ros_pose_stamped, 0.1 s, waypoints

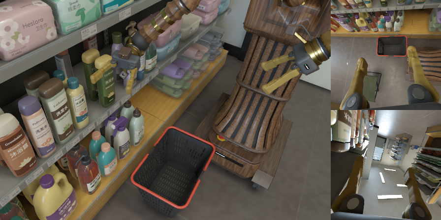R 685 -368 703, 96 21 -18, -21 98 -1, 100. L 459 18 775, 18 -61 -77, -95 -30 1, 100. Camera 1132 50 1182, -65 -33 -69, -52 85 9
right_pose: {position: {x: 0.6845, y: -0.3681, z: 0.7033}, orientation: {x: -0.086, y: 0.765, z: 0.063, w: 0.636}}
right_gripper: {position: 0.1000}
left_pose: {position: {x: 0.4591, y: 0.0178, z: 0.7751}, orientation: {x: 0.759, y: -0.556, z: 0.271, w: 0.205}}
left_gripper: {position: 0.1000}

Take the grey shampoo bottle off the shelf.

right_pose: {position: {x: 0.6845, y: -0.3675, z: 0.7033}, orientation: {x: -0.086, y: 0.763, z: 0.064, w: 0.637}}
left_pose: {position: {x: 0.4594, y: 0.0188, z: 0.7364}, orientation: {x: 0.759, y: -0.556, z: 0.271, w: 0.205}}
